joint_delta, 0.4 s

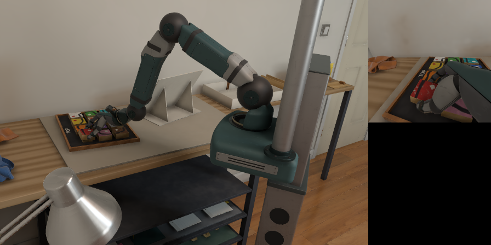R joints 2 55 110 -43 58, 688 17 52, 53 50 -69, 71 -70 5, 32, tips 15 15 124, 15 80 125, 7 44 63. Torso joints 660. Base. Camera -82 1109 708, 29 -86 -41, -93 -35 8

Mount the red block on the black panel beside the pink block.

R500518491491500484t500511499i500489499m500500500 B500500500
